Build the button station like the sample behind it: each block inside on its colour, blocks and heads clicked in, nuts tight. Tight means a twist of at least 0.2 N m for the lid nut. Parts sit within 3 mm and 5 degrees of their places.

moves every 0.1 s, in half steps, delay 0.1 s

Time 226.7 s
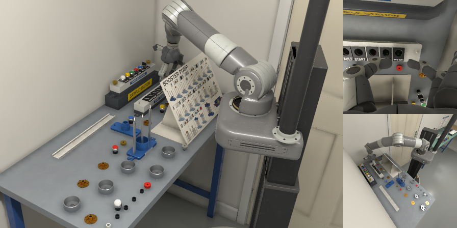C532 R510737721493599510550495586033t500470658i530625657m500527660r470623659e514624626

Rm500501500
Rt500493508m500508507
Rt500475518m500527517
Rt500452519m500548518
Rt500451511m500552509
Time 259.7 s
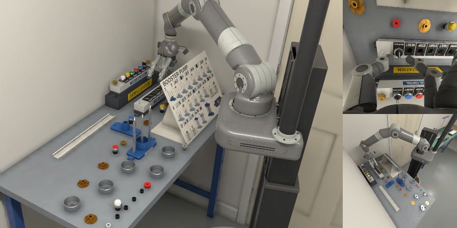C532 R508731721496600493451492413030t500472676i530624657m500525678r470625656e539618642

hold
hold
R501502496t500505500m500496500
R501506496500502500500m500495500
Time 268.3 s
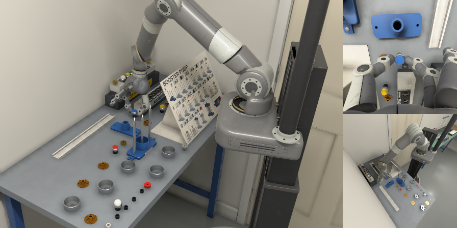C532 R474743648491599495417495555022t500476675i530607670m500521678r470607670e509599594

R571460589498536499500e523490528
R562474603498540499500
R553484613498542499500i500497501r500499500
R545488617500542500500
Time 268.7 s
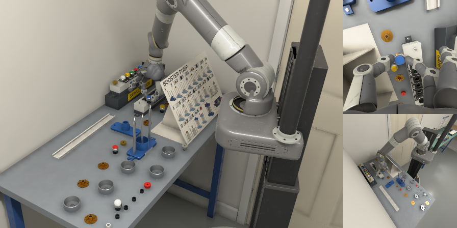C532 R490734666489599497434495575022t500476675i530600674m500521678r470599675e515596600

R539490619500540500500i500497501
R533492617502540501500i500496501r500498501
R530496614502538501500e500554554
R527500603502534501500
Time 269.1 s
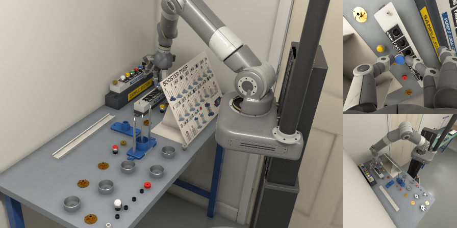C532 R498732692489599500461496592022t500476675i530596675m500521678r470599675e516604613

R520508584502528501500
R514514563502520501500
R508520536502512501500
R502522513
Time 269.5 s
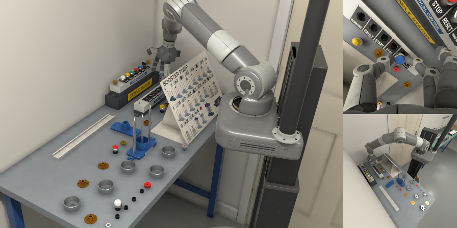C532 R503733711489599502481496598022t500476675i530594676m500521678r470597676e516616624

R499516502
R501508498
hold
R500500500
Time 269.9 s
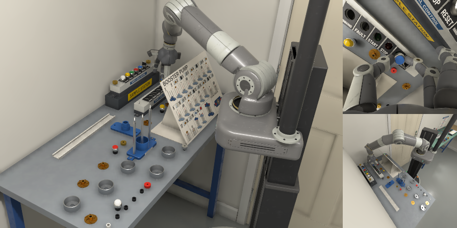C532 R504737713489599503483496598022t500476675i530594676m500521678r470597676e517619626

hold
hold
R499502497
R499506496501500503500
R499508496
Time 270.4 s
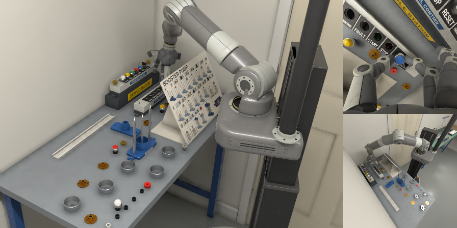C532 R504737713489599503483495598022t500476675i530594676m500521678r470597676e516619626

R501508498
R500510500
R500510500
hold
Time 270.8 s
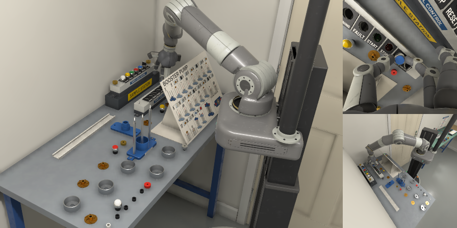C532 R503739713488599503483495598022t500476675i530594676m500521678r470597676e517619626

hold
hold
R502504501t500515495i500503499m500478491r500501499
R502506501t500522491m500467484
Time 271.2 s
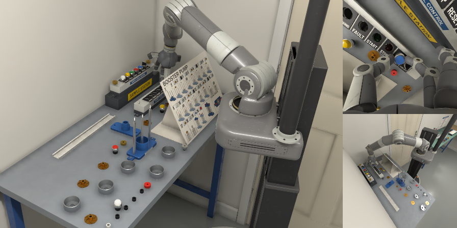C532 R504740713488599503483495598022t500476675i530594676m500521678r470597676e516619626

R503510499t500523491i500501500m500466484r500499500
R500512500m500466484
R500514500i500498501r500498501
R500516500t500522491
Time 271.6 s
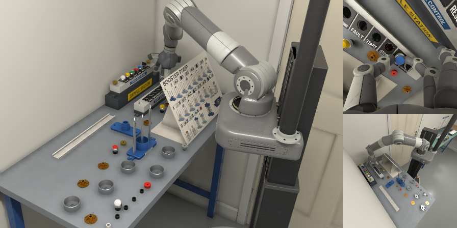C532 R504741713488599504483494598021t500477675i530596676m500521677r470596676e517620626

R500516500
hold
hold
R500508500t500511496m500482493
R500504500t500499500m500499500
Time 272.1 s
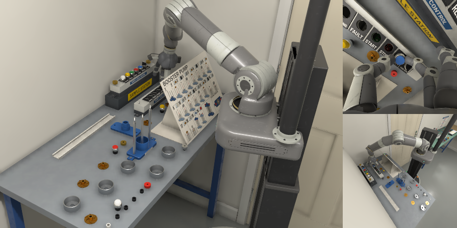C532 R504741713488599503483495598021t500477675i530595676m500521677r470595676e517621627

R500502500t500498500m500501500
R500500500t500497500m500502500
Rt500497500m500503500
Rt500497500
Rt500497500
